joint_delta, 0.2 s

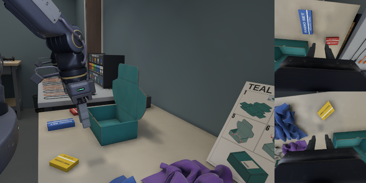R joints 18 12 29 127 -42 43 40, 369 -199 148, 17 0 -98, 0 100 0, 32. L joints -60 18 -59 127 -9 34 8, 369 200 149, 17 0 -99, 0 100 0, 32. Torso joints 509. Base. Camera 272 -681 350, 47 85 -23, 88 -47 4

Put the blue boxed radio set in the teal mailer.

R499509498493496502501500 L513507509493509500492500 B462503500
